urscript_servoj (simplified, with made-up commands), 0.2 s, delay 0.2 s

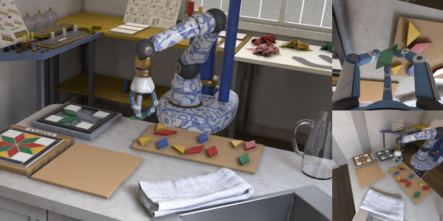R joints -48 39 -76 105 41 70 -110, 485 -45 85, 0 1 -100, 35 94 1, 39, tips 0 -28 147, 23 13 146, -24 13 147. Torso joints 523. Base. Camera 2135 602 789, -88 -29 -36, -34 94 7
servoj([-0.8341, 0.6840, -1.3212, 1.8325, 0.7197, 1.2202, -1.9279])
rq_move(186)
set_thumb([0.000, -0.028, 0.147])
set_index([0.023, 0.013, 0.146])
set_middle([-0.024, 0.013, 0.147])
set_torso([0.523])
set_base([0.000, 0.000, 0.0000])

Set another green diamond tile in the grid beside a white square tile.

servoj([-0.5805, 0.6817, -1.2773, 1.7934, 0.6979, 1.2097, -2.1398])
rq_move(212)
set_thumb([0.000, -0.022, 0.144])
set_index([0.019, 0.010, 0.145])
set_middle([-0.018, 0.007, 0.144])
set_base([0.000, 0.000, -0.0001])
